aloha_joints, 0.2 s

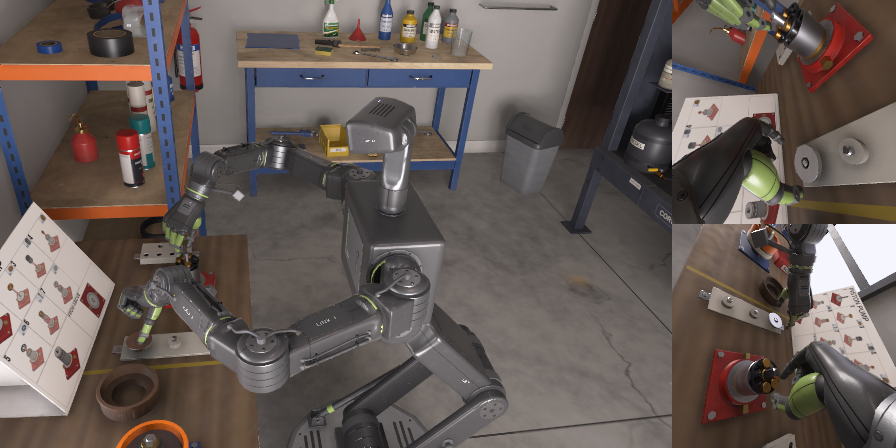R joints 86 56 -73 108 85 -65 -9, 507 -186 132, 17 -11 -98, 54 84 0, 12, tips 15 28 124, 15 66 125, 6 43 74, -10 41 66, -21 39 59. L joints 88 27 -90 86 71 -48 -14, 606 29 66, 41 15 -90, -33 94 0, 47, tips 15 -5 125, 15 -89 126, 6 -44 75, -10 -40 66, -22 -39 60. Torso joints 358. Base. Camera 370 1039 992, -18 -82 -54, -98 17 6
[1.536, 0.468, -1.570, 1.493, 1.238, -0.832, -0.244, 0.48, 0.015, -0.005, 0.125, 0.015, -0.089, 0.126, 0.006, -0.044, 0.075, -0.010, -0.040, 0.066, -0.022, -0.039, 0.060, 1.506, 0.972, -1.282, 1.876, 1.492, -1.142, -0.153, 0.13, 0.015, 0.028, 0.124, 0.015, 0.066, 0.125, 0.006, 0.043, 0.074, -0.010, 0.041, 0.066, -0.021, 0.039, 0.059, 0.358, 0.000, 0.000, 0.000]

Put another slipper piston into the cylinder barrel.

[1.536, 0.467, -1.570, 1.493, 1.237, -0.832, -0.243, 0.49, 0.015, -0.004, 0.125, 0.015, -0.089, 0.126, 0.006, -0.044, 0.075, -0.010, -0.040, 0.066, -0.021, -0.040, 0.059, 1.496, 0.969, -1.284, 1.885, 1.470, -1.122, -0.175, 0.13, 0.015, 0.028, 0.124, 0.014, 0.066, 0.126, 0.006, 0.043, 0.074, -0.010, 0.041, 0.066, -0.021, 0.039, 0.059, 0.358, 0.000, 0.000, 0.000]
